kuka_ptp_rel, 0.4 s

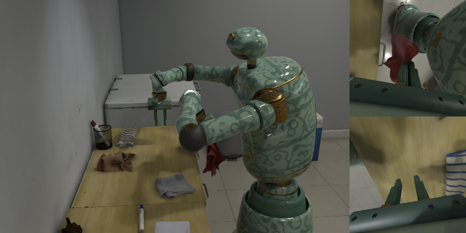R joints 104 43 -84 107 128 -117 13, 519 -193 864, -1 -1 -100, 100 -1 -1, 30. L joints 94 25 -81 125 146 -116 52, 311 63 855, -40 0 -92, -92 -2 40, 3. Torso joints 184. Base. Camera 497 1508 1482, -3 -94 -33, -100 4 -3

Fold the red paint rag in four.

R: PTP_REL {A1 -0.12, A2 0.01, A3 0.01, A4 -0.02, A5 -0.11, A6 0.06, A7 -0.07}
L: PTP_REL {A1 -4.75, A2 0.48, A3 -0.54, A4 -0.72, A5 -3.34, A6 -1.32, A7 -1.86}
L: GRIP(3.6)
